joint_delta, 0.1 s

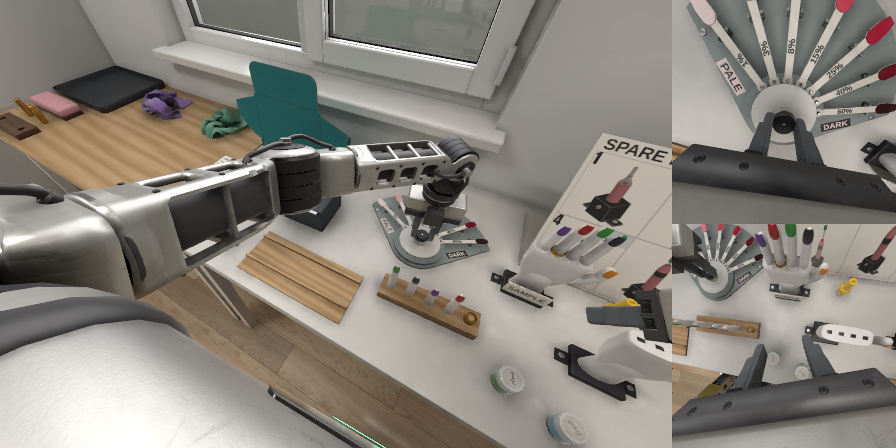R joints 49 73 -49 138 69 -83 43, 366 -240 210, 35 12 -93, 31 -95 0, 50. L joints 66 1 -78 49 -115 83 55, 531 10 50, 0 0 -100, 14 -99 0, 29. Torso joints 465. Base. Head 26 50. Camera 109 33 533, 57 28 -77, 43 -90 0

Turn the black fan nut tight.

R500500500501500500500500 L513505470508523489218471 B500500500 E500500
